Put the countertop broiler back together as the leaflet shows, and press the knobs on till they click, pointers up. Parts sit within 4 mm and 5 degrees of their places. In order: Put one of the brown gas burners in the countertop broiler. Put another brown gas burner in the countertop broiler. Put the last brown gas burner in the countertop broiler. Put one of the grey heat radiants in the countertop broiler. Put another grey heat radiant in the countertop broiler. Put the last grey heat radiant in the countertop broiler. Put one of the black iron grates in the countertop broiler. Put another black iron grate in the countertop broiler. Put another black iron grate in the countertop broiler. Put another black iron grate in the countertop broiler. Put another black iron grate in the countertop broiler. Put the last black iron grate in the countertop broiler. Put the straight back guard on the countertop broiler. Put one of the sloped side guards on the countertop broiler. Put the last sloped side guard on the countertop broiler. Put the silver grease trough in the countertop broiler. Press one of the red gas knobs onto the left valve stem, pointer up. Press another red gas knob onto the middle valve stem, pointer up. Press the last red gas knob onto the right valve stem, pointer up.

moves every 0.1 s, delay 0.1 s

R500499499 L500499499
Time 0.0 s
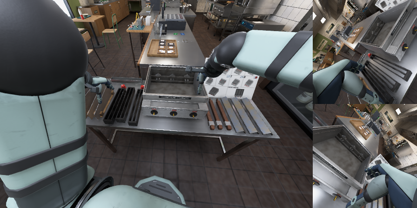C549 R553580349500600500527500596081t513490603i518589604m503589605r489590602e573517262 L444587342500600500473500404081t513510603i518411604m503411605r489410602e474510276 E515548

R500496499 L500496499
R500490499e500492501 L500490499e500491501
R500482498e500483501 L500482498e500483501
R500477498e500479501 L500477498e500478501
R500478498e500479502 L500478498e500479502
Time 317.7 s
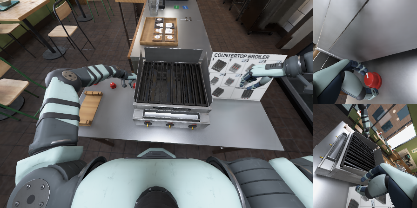C560 R596588321500600500418500558006t513526605i513553606m505537562r492534555e627556250 L465657381501600500421501439048t513491604i520430606m505430605r492466555e426572310 E500560

hold
hold
hold
Lt500495500i500503500m500504500
Lt500491500i500506500m500507500
Lt500489500i500509500m500510500
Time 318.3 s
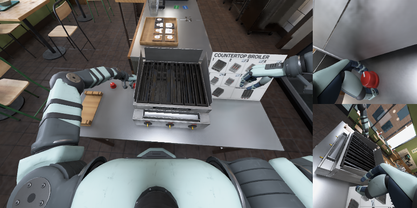C560 R596588321500600500418500558006t513526605i513553606m505537562r492534555e627556250 L465659381501600500421501439047t513490604i520431606m505431605r492466555e427572310 E500560

Lt500496500i500505500m500505500
Lt500496500i500506500m500505500
Lt500498499i500502499m500501499
Lt500493499i500504499m500503499r500500499
Lt501488497i500505498m500504498r500500497
hold
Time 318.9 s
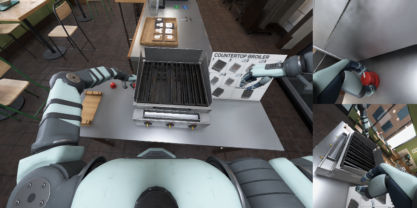C560 R596588321500600500418500558006t513526605i513553606m505537562r492534555e627556250 L465659381501600500421501438030t513482604i520439605m505440605r492466555e427572310 E500560

Lt501489498i499506499m500506499r500500498
Lr500500498
Li499507499r500500498
Lr500500498
L499494499
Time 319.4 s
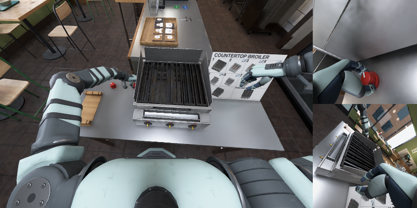C560 R596588321500600500418500558006t513526605i513553606m505537562r492534555e627556250 L465659381501600500421501438029t513481604i520439605m505441605r492466551e427572310 E500560

L499485499501501501500i499506499m500505498r500500498
L498479498503499500500
L498477496507495499500
L495480491511492498500i500504499r500499499
L492481485513490498500e469482483
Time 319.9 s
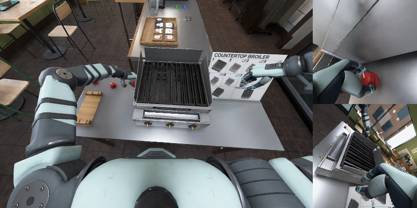C560 R596588320500600500418500558006t513526605i513553606m505537562r492534555e627556250 L464651381501600508424506435028t513481604i520440605m505440605r492466549e420563307 E500560

L487483478514490497500
L484483472515490497500r500499499
L483485470513491497500
L484487471510493498500
L488491479507496498500
